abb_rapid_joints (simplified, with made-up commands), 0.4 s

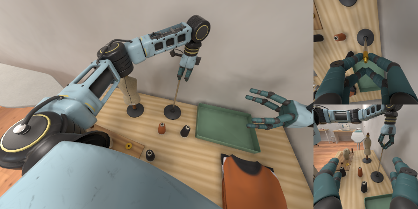R joints 28 42 -9 95 122 -89 25, 462 -164 424, -7 97 -22, 100 8 3, 112, tips 19 -66 131, 19 66 131, -19 66 131, -19 -66 131. L joints 89 22 -77 68 83 -101 -133, 570 119 364, 1 1 -100, 100 3 1, 6, tips 19 11 130, 19 -11 131, -19 -5 130, -19 5 130. Torso joints 802. Base. Head 29 54. Camera 119 34 732, 51 28 -81, 48 -88 0
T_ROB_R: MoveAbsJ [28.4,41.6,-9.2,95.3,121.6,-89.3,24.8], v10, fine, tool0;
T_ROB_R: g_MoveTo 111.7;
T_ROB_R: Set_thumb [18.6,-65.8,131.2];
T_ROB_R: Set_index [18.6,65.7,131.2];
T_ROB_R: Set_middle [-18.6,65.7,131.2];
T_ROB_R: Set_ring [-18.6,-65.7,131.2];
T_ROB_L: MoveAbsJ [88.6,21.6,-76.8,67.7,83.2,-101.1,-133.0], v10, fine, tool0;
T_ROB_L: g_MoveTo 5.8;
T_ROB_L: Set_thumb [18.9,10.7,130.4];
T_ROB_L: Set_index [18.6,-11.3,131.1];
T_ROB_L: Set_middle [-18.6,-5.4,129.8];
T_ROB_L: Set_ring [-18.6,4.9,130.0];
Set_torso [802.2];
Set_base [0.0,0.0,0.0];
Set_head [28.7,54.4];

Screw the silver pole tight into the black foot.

T_ROB_L: MoveAbsJ [88.7,23.8,-77.4,71.8,84.4,-100.8,-162.3], v50, fine, tool0;
T_ROB_L: g_MoveTo 0.0;
T_ROB_L: Set_thumb [18.8,-4.5,123.0];
T_ROB_L: Set_index [18.6,13.0,118.3];
T_ROB_L: Set_middle [-18.6,14.7,117.5];
T_ROB_L: Set_ring [-18.6,-15.2,117.6];
Set_base [-0.3,0.1,0.0];
Set_head [28.8,54.4];
